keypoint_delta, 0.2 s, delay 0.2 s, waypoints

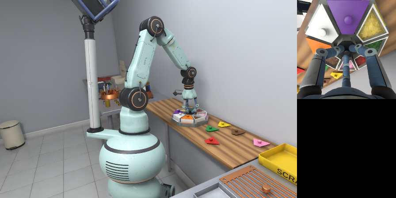R 228 451 1133, 1 100 1, 78 -1 62, 18, tips 0 -15 146, 15 8 146, -17 9 146. Camera 512, -3 29 96, 100 9 0

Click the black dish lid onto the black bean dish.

R500496500484500488515499512t500488501i509506501m495504501
